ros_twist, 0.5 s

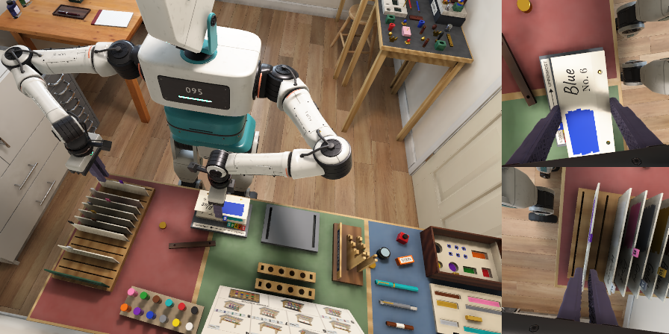R 310 -316 110, 0 0 -100, 100 -5 0, 10. L 324 107 86, 0 0 -100, -100 0 0, 79. Base. Camera 743 226 1032, -53 -4 -85, -16 99 5

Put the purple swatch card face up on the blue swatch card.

right_twist: {linear: {x: 0.000, y: 0.000, z: -0.061}, angular: {x: 0.00, y: 0.00, z: 0.00}}
right_gripper: {position: 0.010}
left_twist: {linear: {x: 0.000, y: 0.000, z: -0.021}, angular: {x: 0.00, y: 0.00, z: 0.00}}
left_gripper: {position: 0.069}
cmd_vel: {linear: {x: 0.000, y: 0.000}, angular: {z: 0.000}}
